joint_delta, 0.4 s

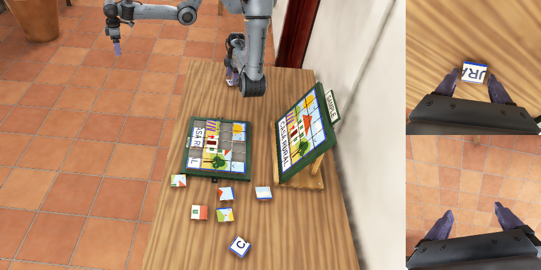R joints 19 1 6 81 -4 -101 -3, 540 -293 941, 0 0 -100, 0 100 0, 94. L joints 3 23 -98 116 -5 -92 107, 0 -5 875, 0 0 -100, -8 100 0, 67. Torso joints 582. Base. Camera 519 1326 1873, -19 -68 -71, -97 24 3

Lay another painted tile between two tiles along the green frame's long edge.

L504498496474502525502460 B500500500
